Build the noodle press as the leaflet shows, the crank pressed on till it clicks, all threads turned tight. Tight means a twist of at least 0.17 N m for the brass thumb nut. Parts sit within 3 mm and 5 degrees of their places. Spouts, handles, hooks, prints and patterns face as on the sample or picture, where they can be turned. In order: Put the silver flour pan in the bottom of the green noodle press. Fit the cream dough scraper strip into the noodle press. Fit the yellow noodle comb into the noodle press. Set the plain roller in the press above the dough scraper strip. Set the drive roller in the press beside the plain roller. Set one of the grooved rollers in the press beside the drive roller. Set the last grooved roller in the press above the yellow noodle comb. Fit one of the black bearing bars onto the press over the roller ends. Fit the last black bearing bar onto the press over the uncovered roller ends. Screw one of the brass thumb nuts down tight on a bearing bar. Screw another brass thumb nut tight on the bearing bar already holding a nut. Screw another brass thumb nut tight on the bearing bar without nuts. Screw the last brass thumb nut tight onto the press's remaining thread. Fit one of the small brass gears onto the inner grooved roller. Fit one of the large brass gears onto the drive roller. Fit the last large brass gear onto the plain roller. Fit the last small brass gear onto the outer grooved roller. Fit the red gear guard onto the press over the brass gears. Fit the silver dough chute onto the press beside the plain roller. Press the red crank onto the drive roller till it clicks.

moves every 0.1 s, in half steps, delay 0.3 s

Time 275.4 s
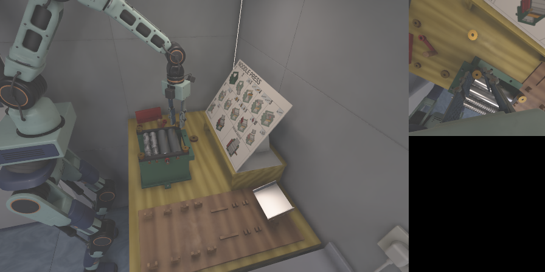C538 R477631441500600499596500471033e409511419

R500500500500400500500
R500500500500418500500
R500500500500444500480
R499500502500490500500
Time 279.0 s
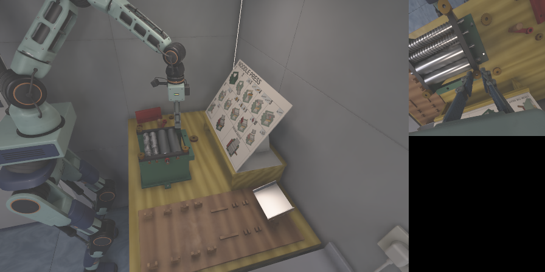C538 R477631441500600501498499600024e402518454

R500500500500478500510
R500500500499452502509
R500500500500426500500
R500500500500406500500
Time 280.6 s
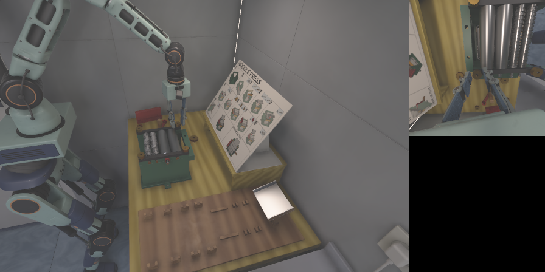C538 R477631441500600499423499437033e406512435

R500500500502396501500
R500500500502396501500
R500500500500396500500
R500500500500396500500
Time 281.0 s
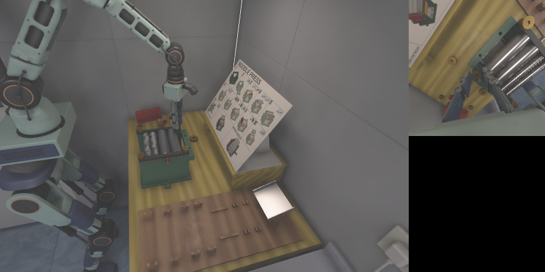C538 R477631440500600499490499400033e407511429

R500500500500396500500
R500500500500398500500
R500500500500396500500
R500500500500396500500
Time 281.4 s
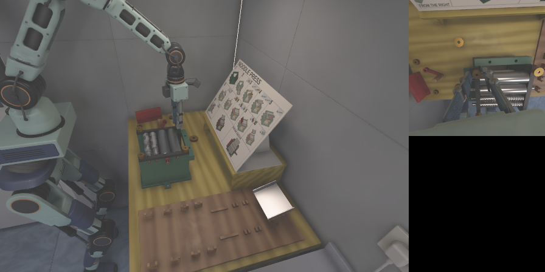C538 R477631440500600499563500423033e408511423

R500500500500396500500
R500500500500396500500
R500500500500396500500
R500500500500400500500
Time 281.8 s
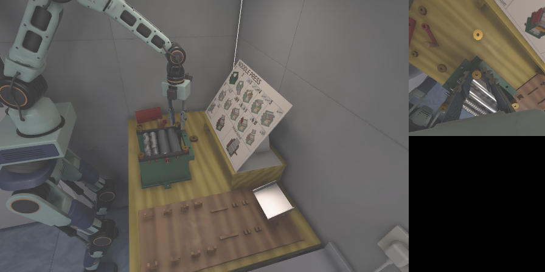C538 R477631440500600499599500490033e410511418

R500500500500418500500
R500500500500444500480
R500500500502490501500
R500502500500536500500
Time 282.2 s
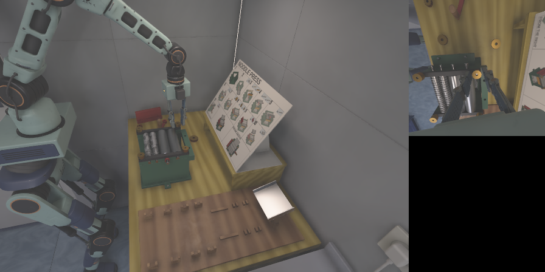C538 R477631440500600499585501553033e411512413

R500502500500572500500
R500502500500594500500
R500502500500602500500
R500502500500604500500
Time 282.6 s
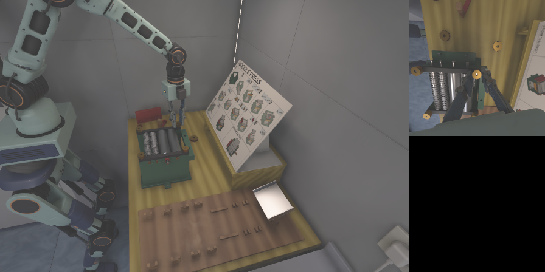C538 R477631440500600499591500542024e411512413

R500502500500604500500
R500502500500604500500
R500502500499604502500
R500502500499604502500
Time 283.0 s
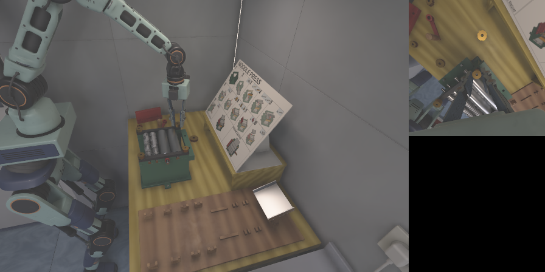C538 R477631440500600500594500466023e409511419

R500502500500604500500
R500502500500604500500
R501502498500606500500
R501502498500606500500
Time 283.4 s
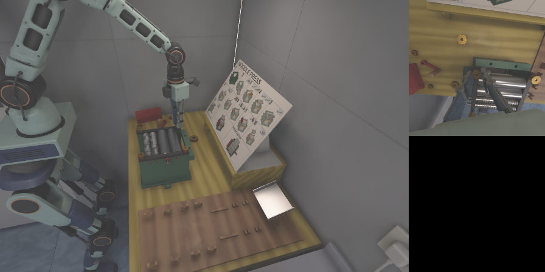C538 R477631440500600500543500410023e408511425

R501502498500604500500
R501502498500602500500
R501502498500604500500
R501502498500604500500
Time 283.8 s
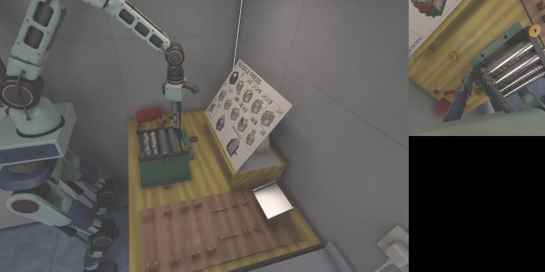C538 R477631441500600500466500406023e407511430

R501502498500604500500
R501502498500606500500
R501502498499604502500
R501502498499604502500
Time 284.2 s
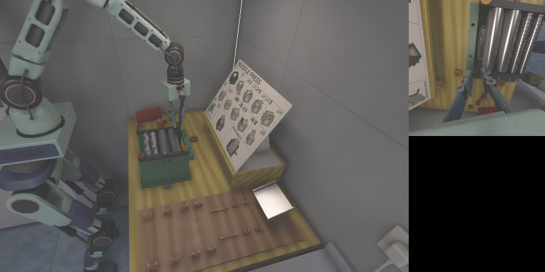C538 R477631441500600500410500457023e405512436

R499502497497604501500
R499502497498604499500
R499502497500604500500
R499502497499604502500
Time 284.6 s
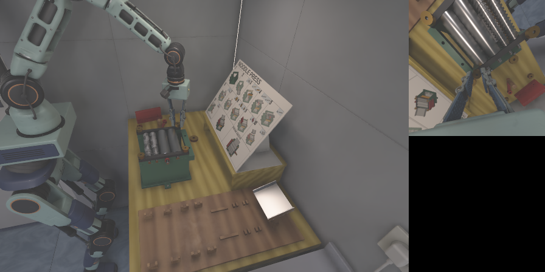C538 R477631441500600501403499524023e405513440

R498502499499604502500
R498502499499600502500
R498500499499582502500
R498500499499558502500
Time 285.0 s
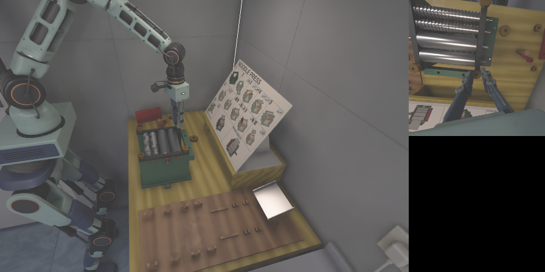C538 R477631441500600501448499586023e403515447

R498500499500532500500
hold
hold
R498500499499478502510
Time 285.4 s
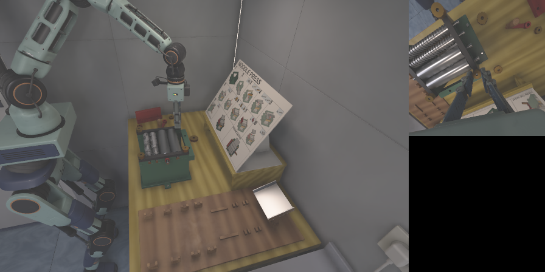C538 R477631441500600501501499600023e402518453

R498502499499452502500
R500502500500426500500
R502500501501406498500
R500498500500396500500
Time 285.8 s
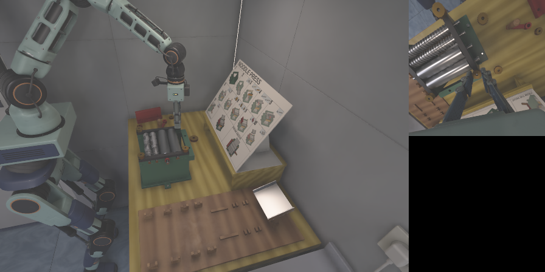C538 R477631441499600500486500599033e403518452

R500498500500396500500
R502500501500398500500
R500500500500396500500
R500500500500396500500
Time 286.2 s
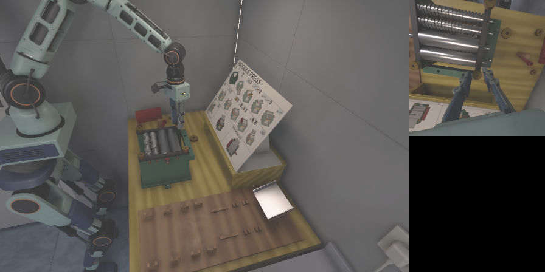C538 R477631441499600500423500563034e404515445

R500500500500396500500
R500500500502396501500
R500500500502396501500
R500500500500396500500
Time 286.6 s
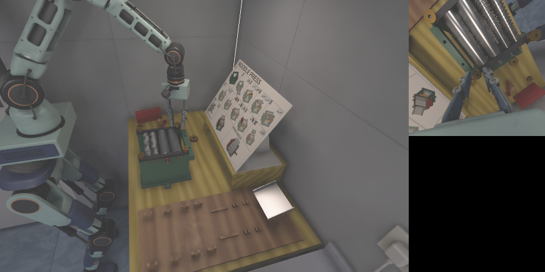C538 R477632441500600499400500490034e405513439

R500500500500396500500
R500500500500396500500
R500500500500396500500
R500500500500398500500
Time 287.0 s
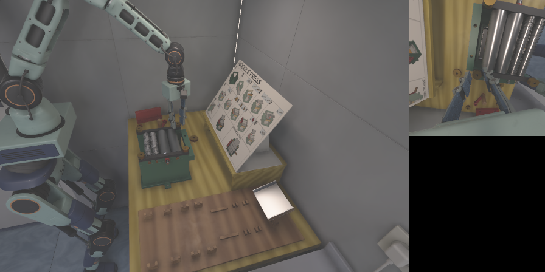C538 R477632441500600499437499423033e406512432

R500500500502396501500e505500480
R500500500502396501500
R500500500500396500500
R501500498500396500500
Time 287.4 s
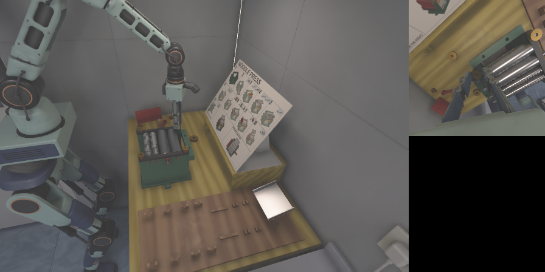C538 R477632440500600499510500400034e407511427

R498500499500396500500
R500500500500398500500
R500500500500396500500
R500500500500396500500
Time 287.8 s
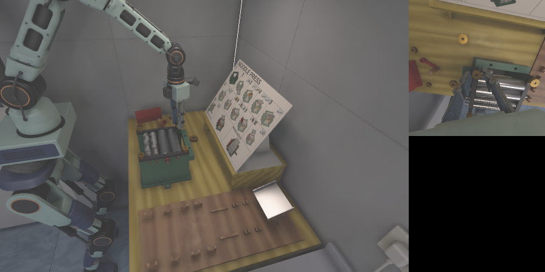C538 R477632440500600499571500429034e408511423

R500500500500396500500
R500500500500398500500
R500500500500400500500
R500500500500416500500
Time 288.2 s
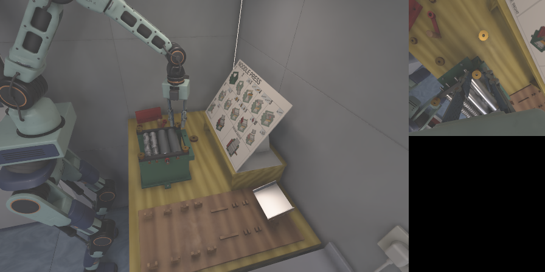C538 R477632440500600499600500510033e410512416

R500500500502444501479
R500500500502490501500
R500502500500536500500
R499500502500570500500
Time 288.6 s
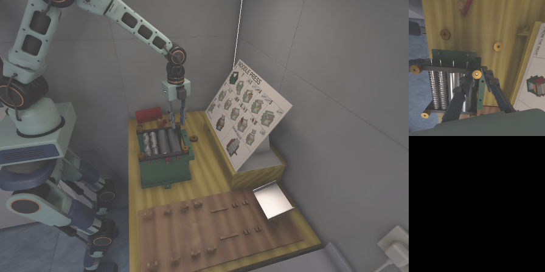C538 R477632440500600499576501565033e411512412

R499500502500594500500
R499500502500602500500
R499500502500602500500
R499500502500604500500
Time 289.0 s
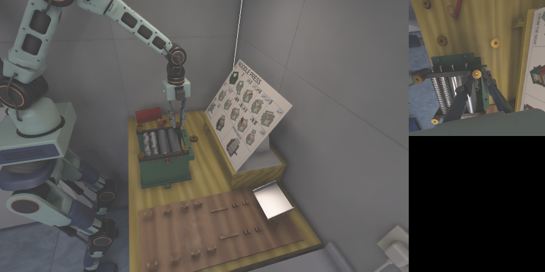C538 R477632440500600500594500534024e411512414

R501500503500604500500
R502500501500602500500
R502500501500602500500
R502500501500602500500
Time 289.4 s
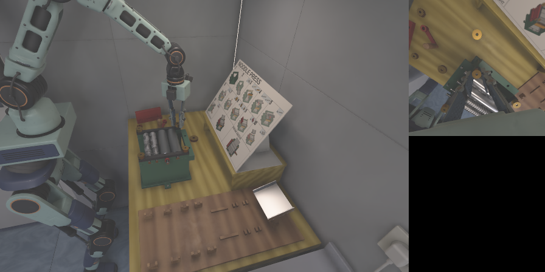C538 R477632440500600500586500450024e409511421

R502500501500602500500
R503500499500604500500
R503500499500604500500
R503500499500604500500
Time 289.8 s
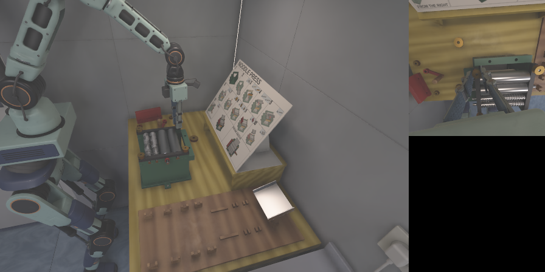C538 R477632440500600500527500404024e407511426

R503500499500602500500
R504500498500602500500
R502500497500604500500
R502500497498604499500
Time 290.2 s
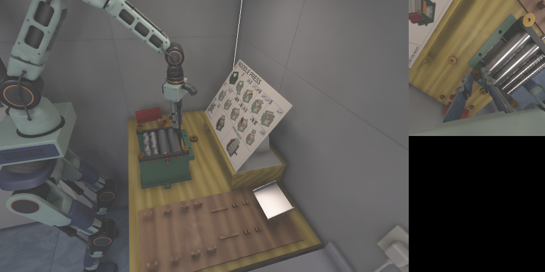C538 R477632441499600500452500412024e406512432

R502500497498604499500
R502500497498602499500
R500500496500602500500
R499500497500594500500
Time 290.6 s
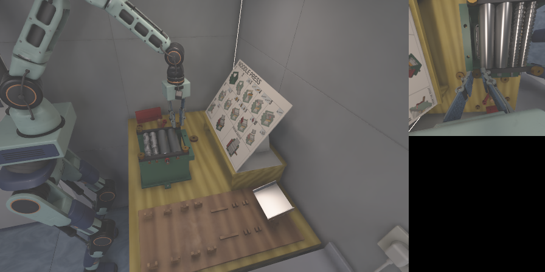C538 R477632441500600500404500471024e405513437

R501500498497582501500
R500500500497574501500
R500500500500568500500
R500500500500560500500
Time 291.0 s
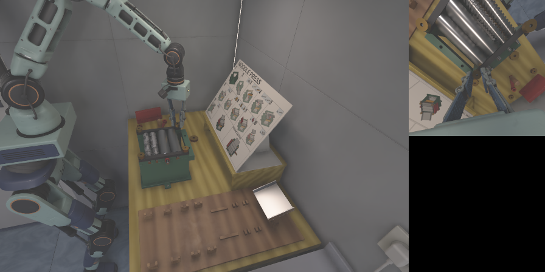C538 R477631441500600500408500538024e404514443

R500500500500554500500
R502500501500548500500
R501500498500546500500
R500500500500540500500
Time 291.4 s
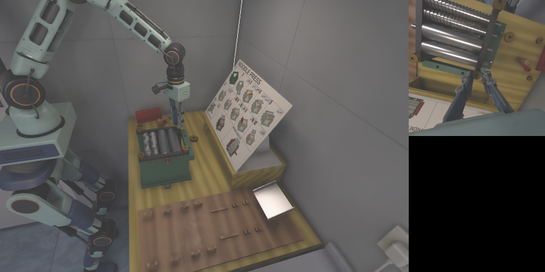C538 R477631441500600500434500575024e403515447

R500500500498532499500
R500500500500520500500
R498500499500508500500
hold
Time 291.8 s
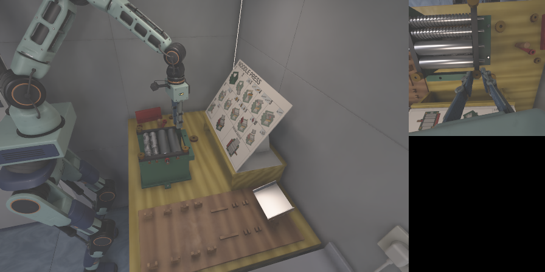C538 R477631441500600500458500591024e403517449

hold
R498500499500522500500
R498500499500544500500
R500500500500548500500
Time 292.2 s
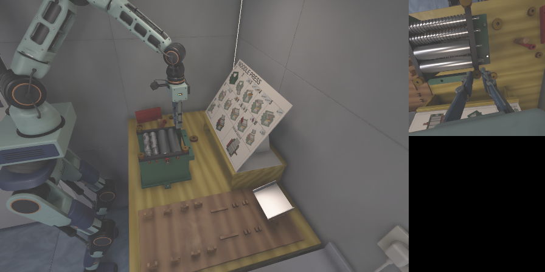C538 R477631441500600500461500592024e403517449

R502500501500542500500
R503500499500528500500
hold
hold
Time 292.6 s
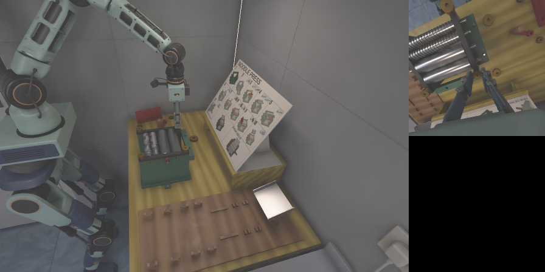C538 R477631441500600500487500599024e402517452

hold
hold
R500500500500500500510
hold
hold
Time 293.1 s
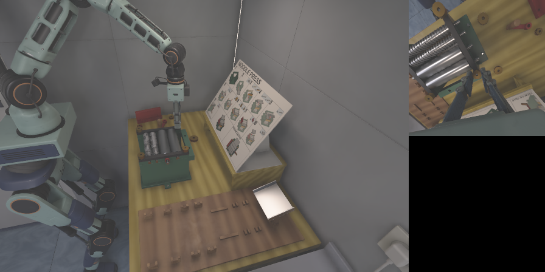C538 R477631441500600500495500600024e402518453

hold
hold
hold
R500488500
R497474501500498500504
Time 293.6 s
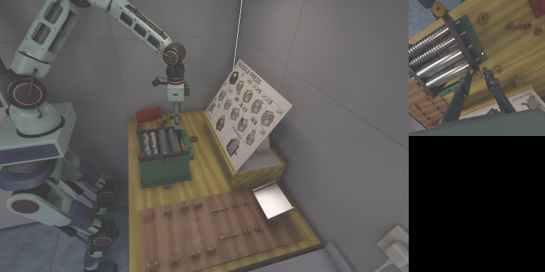C538 R477631441500600500495499600034e402518453

R491462506501488503500
R484456514503476507500
R473456526507456511500
R463460534511440516500
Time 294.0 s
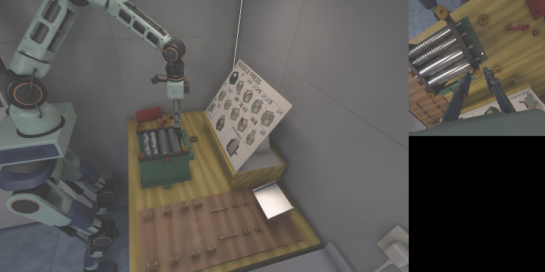C538 R476627441499600501492499600038e400516451

R454470540516430519500
R451484543519424519500
R449502542525422517500
R451518543528424515500
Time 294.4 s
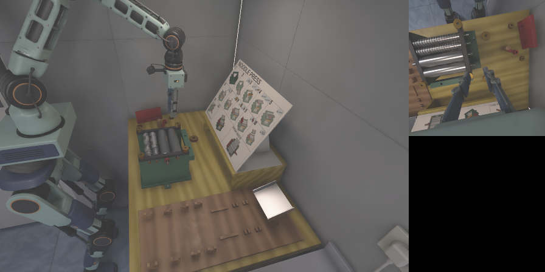C538 R469618448487599506453489588038e398512446

R452536544531426514500
R451548543532426513500
R452560541536430510500
R451568543540430511500e542534507
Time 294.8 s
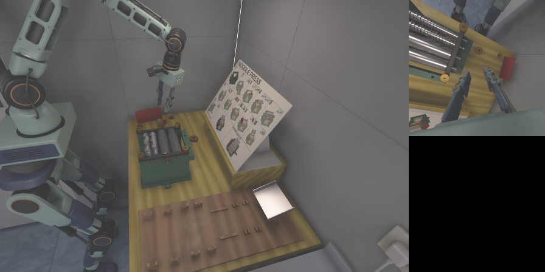C538 R458621458470595513416468544038e402513443

R451570543542432507500
R450570544545432506500
R451570543549432504500
R452570544553434504500
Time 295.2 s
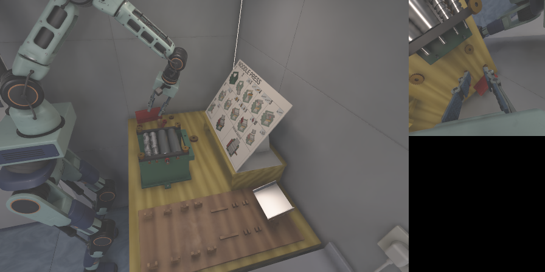C538 R447636467455587519411457485038e411520444

R453568542555440503500
R453566539555444503500
R458558535549452500500
R468548530542462500500
